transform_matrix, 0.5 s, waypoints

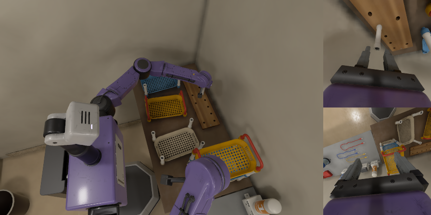R 390 -167 1398, 0 0 -100, 0 100 0, 94. L 656 471 986, 30 40 -87, -79 61 1, 40. Base. Camera 292 -225 2051, 5 47 -88, 99 -15 -2
right matrix: -1.000 -0.002 0.001 0.390 -0.002 1.000 0.001 -0.167 -0.001 0.001 -1.000 1.398; gripper: 0.094
left matrix: -0.529 -0.795 0.298 0.656 -0.688 0.607 0.397 0.471 -0.496 0.006 -0.868 0.986; gripper: 0.040
base: 0.000 0.000 0.000

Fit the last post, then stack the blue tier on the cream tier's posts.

right matrix: -1.000 -0.001 0.001 0.390 -0.001 1.000 0.001 -0.167 -0.001 0.001 -1.000 1.398
left matrix: -0.527 -0.790 0.312 0.669 -0.683 0.613 0.397 0.486 -0.505 -0.004 -0.863 0.891
